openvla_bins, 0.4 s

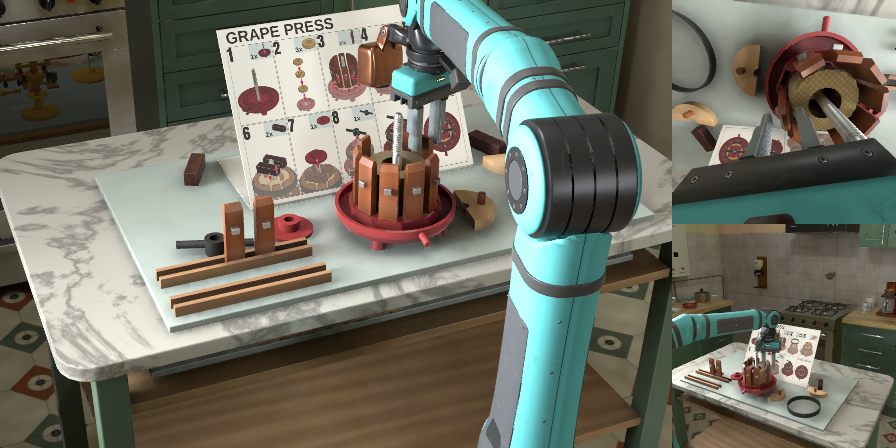R 136 -131 1714, -1 85 52, -76 33 -56, 32. Camera 914, 1 -86 -52

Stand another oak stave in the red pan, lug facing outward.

88 103 123 128 102 112 74
